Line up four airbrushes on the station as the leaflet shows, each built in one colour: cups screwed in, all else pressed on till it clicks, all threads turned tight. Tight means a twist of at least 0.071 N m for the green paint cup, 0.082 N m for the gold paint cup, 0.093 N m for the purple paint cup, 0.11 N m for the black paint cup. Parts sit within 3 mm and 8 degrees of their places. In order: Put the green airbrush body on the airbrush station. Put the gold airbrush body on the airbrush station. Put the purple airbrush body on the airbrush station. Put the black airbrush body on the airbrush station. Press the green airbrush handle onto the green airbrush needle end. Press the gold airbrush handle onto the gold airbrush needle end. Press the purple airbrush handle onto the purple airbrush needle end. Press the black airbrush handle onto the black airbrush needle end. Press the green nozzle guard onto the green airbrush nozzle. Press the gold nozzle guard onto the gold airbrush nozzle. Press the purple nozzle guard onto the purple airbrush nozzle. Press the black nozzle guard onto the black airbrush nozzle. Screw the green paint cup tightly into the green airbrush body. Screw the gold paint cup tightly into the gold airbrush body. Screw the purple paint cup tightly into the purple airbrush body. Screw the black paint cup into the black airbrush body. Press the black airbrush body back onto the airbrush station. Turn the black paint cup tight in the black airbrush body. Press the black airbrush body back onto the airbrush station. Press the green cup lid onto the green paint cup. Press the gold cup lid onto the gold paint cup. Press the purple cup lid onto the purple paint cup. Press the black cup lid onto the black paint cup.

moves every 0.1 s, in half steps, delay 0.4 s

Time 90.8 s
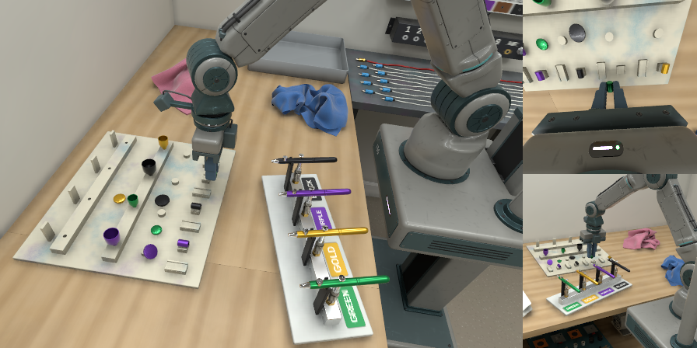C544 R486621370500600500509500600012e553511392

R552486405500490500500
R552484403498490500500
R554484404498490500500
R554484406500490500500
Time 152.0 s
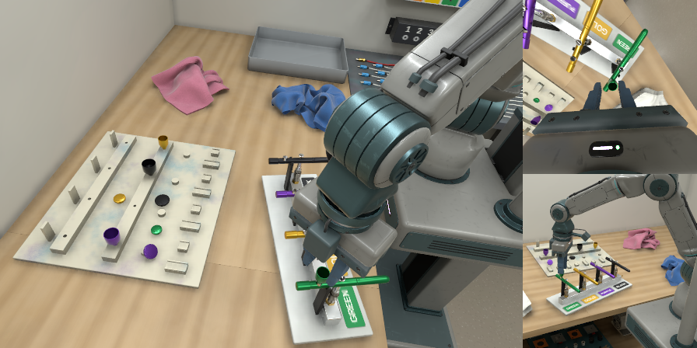C544 R528601310502600502572500430031e591503354

R420496592498432500500
R420498592498432500500
R420500594500432500500
R420500592500432500500
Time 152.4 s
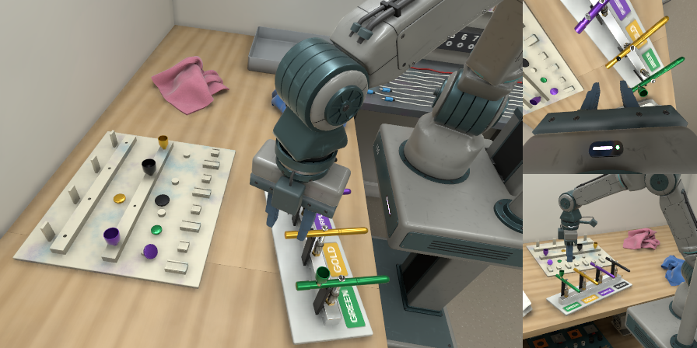C544 R515598326501600502592500461037e585502361

R420500592500432500500
R420500592500432502500
R422504593500432502500
R422512591498432500500
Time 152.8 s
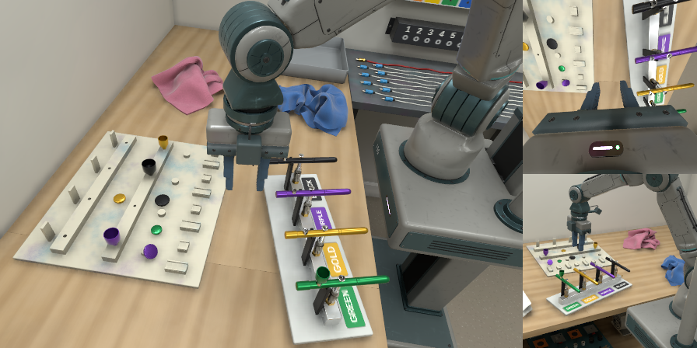C544 R499597345501600501600499509037e575503369

R425526589500434500500
R427540585500438500500
R429548584500440502500
R430554582500440502500
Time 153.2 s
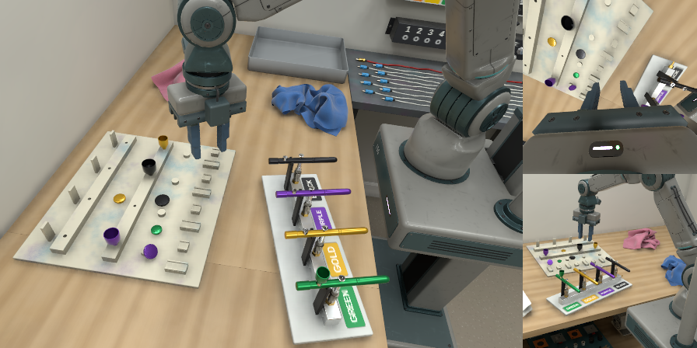C544 R483598364500600501584499555037e563506376

R432554578500442502500
R442548567500450500500
R457538552500462500500
R472524534500474502500
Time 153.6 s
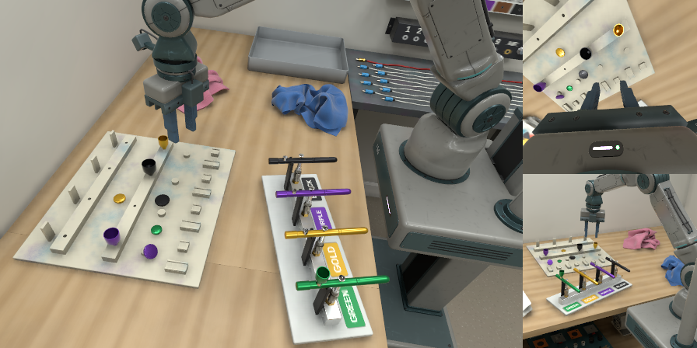C544 R468605382501600500551499586037e549515385

R488510514
hold
hold
hold
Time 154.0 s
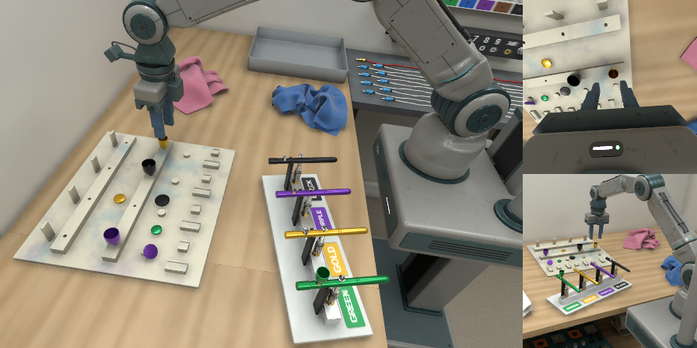C544 R456615397501600500518500598037e538526394

R500506500
R500516500
R500526500
R500532498
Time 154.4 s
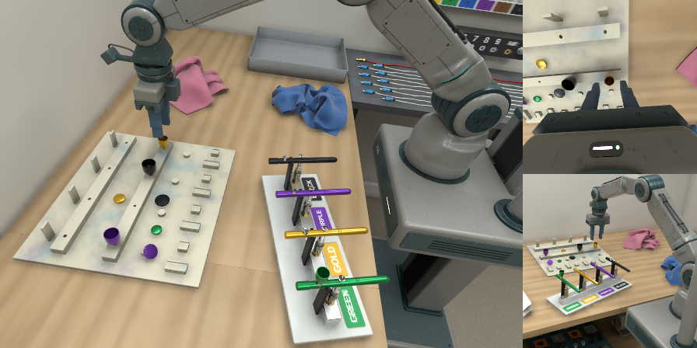C544 R454616399500600500512500599037e537528396

R500530498
R500526500
R500516500
R500510500
